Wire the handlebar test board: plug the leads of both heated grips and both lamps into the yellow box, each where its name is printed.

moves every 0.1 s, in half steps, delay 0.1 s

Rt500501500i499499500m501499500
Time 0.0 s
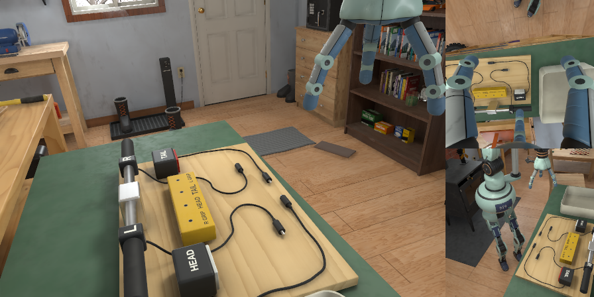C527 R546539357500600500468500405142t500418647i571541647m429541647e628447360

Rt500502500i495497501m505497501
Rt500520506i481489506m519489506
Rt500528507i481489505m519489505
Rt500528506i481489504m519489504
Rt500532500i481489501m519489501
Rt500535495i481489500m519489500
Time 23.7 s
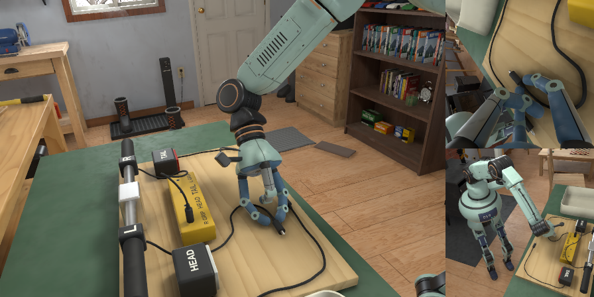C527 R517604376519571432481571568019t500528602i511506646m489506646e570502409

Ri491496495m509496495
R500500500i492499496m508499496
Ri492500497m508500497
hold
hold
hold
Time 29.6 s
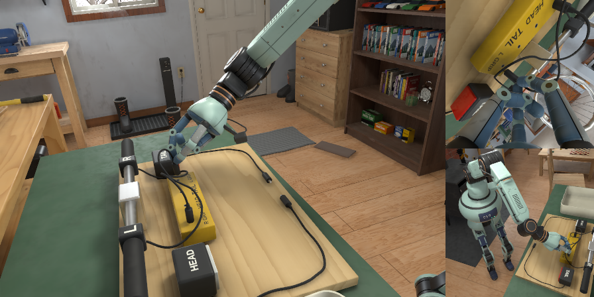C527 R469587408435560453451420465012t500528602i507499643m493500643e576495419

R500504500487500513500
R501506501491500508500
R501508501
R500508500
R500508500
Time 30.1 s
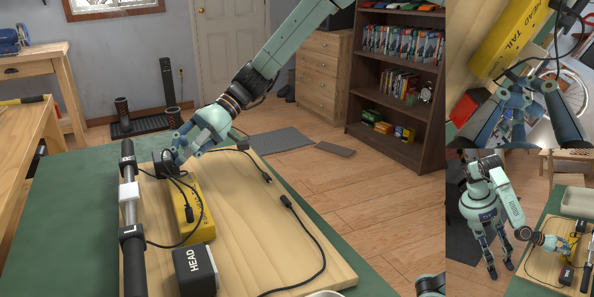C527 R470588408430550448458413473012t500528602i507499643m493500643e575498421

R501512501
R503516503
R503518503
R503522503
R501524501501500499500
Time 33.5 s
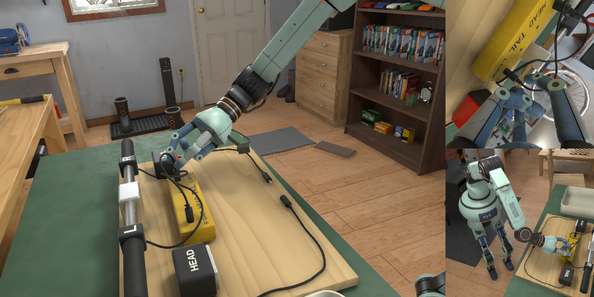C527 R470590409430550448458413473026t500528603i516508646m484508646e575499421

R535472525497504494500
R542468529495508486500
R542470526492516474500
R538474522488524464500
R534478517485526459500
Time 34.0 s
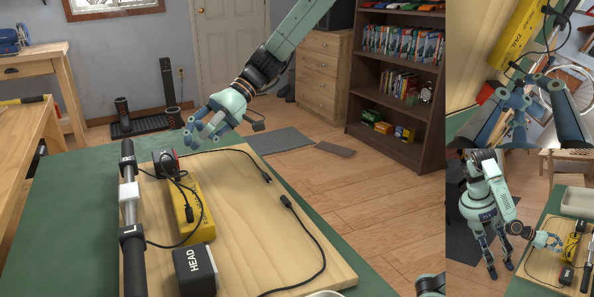C527 R481582416433557452445419482026t500528603i515508646m484508646e581488423

R529480516485526456500
R528484515487526457500
R527488513487526457500
R527490513485526459500
R524492513485526459500
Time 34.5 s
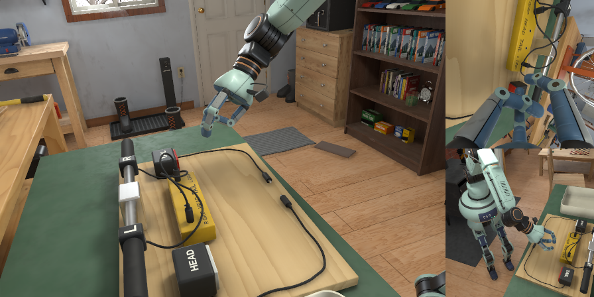C527 R489578420447574459416446509026t500528603i515508646m484508646e587480421

R525492512487528457500
R524494510487528457500
R524496510485528459500
R524500510485526459500
R524504510485526459500
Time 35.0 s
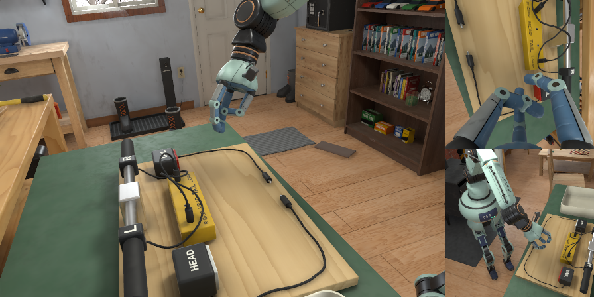C527 R496577424468585459409484537026t500528603i515508646m484508646e587479421

R524506510485526459500
R522506509485526459500
R522510509485526459500
R522514509485526459500
R522516509485526459500
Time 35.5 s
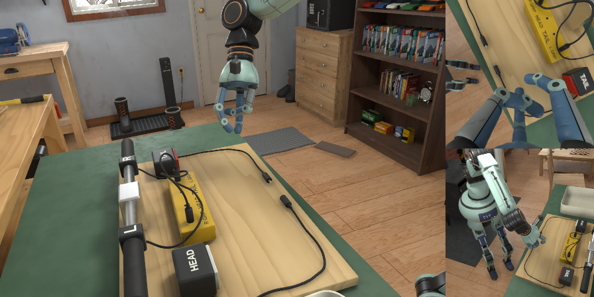C527 R503578426489588453420520557026t500528603i515508646m484508646e583487424

R521520507485528459500
R521524507485528459500
R521530507485526459500
R520536509486524460500
R517540506488522464500
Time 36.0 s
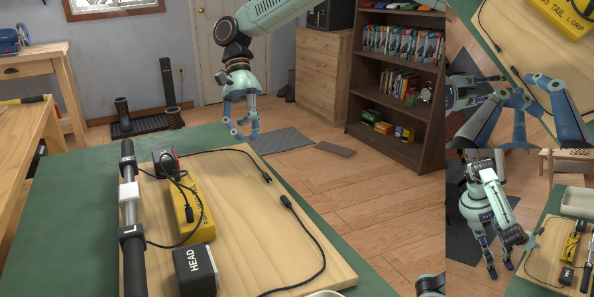C527 R510585428510580441455557569026t500528603i515508646m484508646e577500430

R514544506488520470500
R510544504490516476500
R507542502493512482500
R503532500
R500522500499502499500
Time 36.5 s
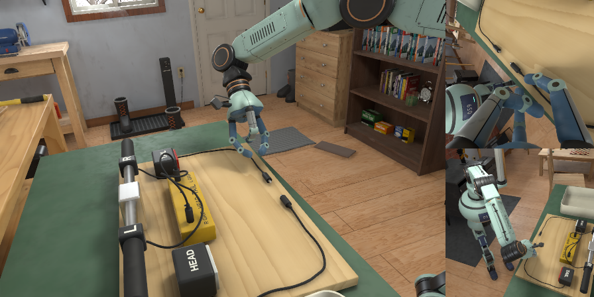C527 R514596429519571432482571568026t500528603i515508646m484508646e574516435

R500512500
hold
hold
R503500494
R504502487
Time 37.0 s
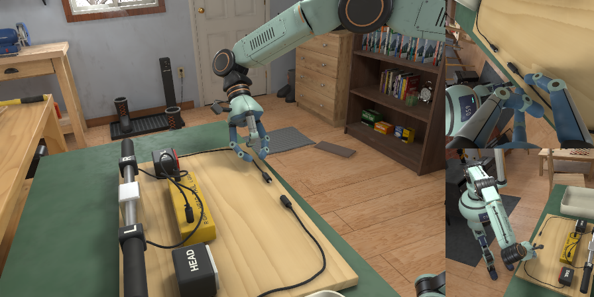C527 R514598429518571432482571568026t500528603i515508646m484508646e573519435

R506504480
R507508476
R507512473500498500500
R507516473
R507516479
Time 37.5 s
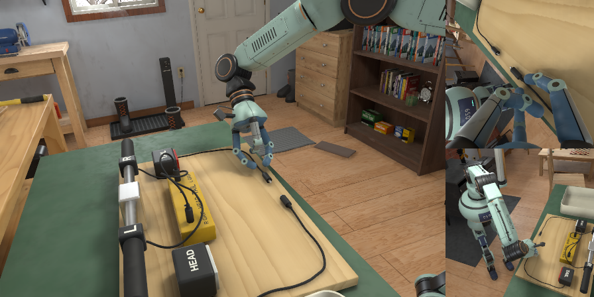C527 R515601423519571432481571568026t500528603i515508646m484508646e573515433

R504516485
R503514492
R501514496
R500510497
R499508499i500502501m501502501
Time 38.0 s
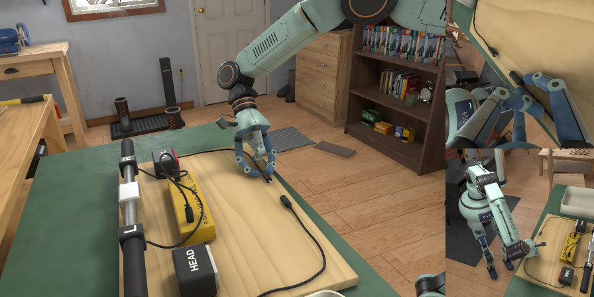C527 R517604420519571432481571568025t500528603i515507646m485507646e573514432

Ri500504502m501505502
Ri500507503m501508503
R500506497i501510503m501511503
Ri501512503m500514503
Ri502514503m500516503
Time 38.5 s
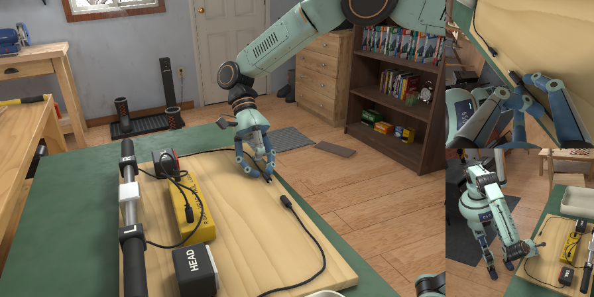C527 R516604420519571432481571568024t500528603i514507647m486506647e573515432

R500508497
R499508499
R500508500
hold
hold
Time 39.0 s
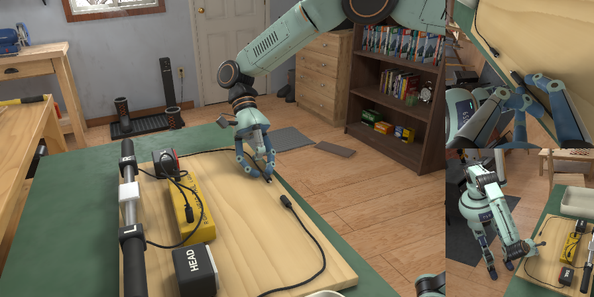C527 R517603420519570432481571568026t500528603i515510648m486509648e573514431

R499508501
R499506501
R499506501
R499506501
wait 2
Ri494493499m506493499
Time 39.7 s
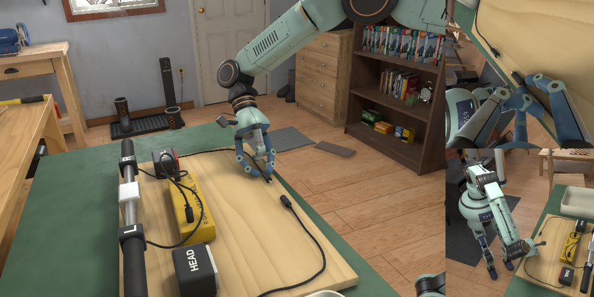C527 R517603419519570431481571568027t500528603i514512648m486511648e573514431

Ri486488492m515488491
hold
hold
Ri492499496
Ri492500497m509498495
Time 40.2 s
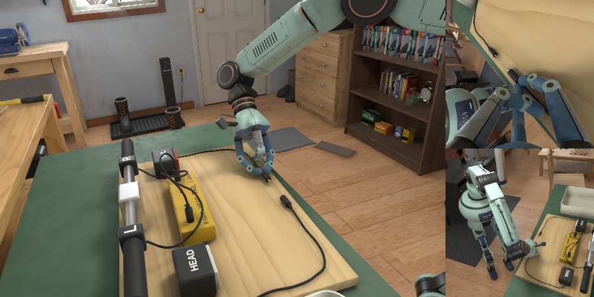C527 R516604420519571432481571568014t500528603i509501644m492501644e573514432

Rt500500499m509497495
Rt500500497m510496494
Rt500500498m509496495
Ri491497495m509496494
hold
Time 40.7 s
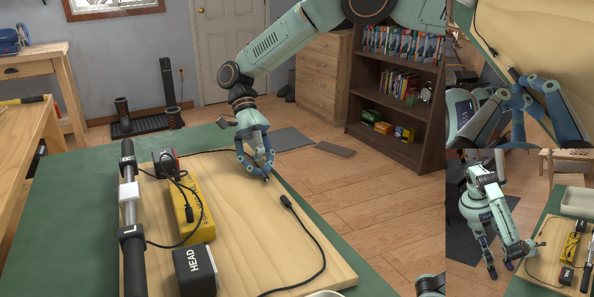C527 R516604420519571432481571568013t500528600i509502645m493499643e573514431

hold
Rt500500501i483496489m516499490
Rt500500502m517500490
hold
Ri485498492
